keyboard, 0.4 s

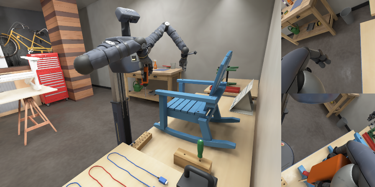R 14 160 901, 3 100 1, 22 -1 97, 37, tips 20 20 124, 20 71 125, 4 73 126, -12 62 121, -28 67 109. L 458 230 1496, 0 100 0, -14 0 -99, 73, tips 15 -3 125, 24 -91 126, 6 -91 125, -10 -40 66, -22 -40 59. Base. Camera 664, -2 30 95, 100 7 0

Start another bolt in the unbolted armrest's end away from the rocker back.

R> a35 f84 s27 q7 l1 x15
